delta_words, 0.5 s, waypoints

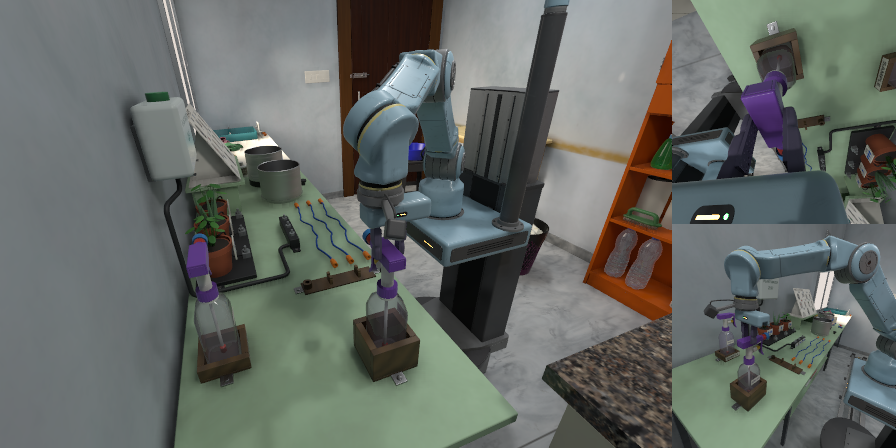R 60 275 444, 2 100 -1, -96 1 -29, 29. Camera 523, -2 45 89, 100 4 0

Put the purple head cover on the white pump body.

R down 11 tipaway 0 close 27
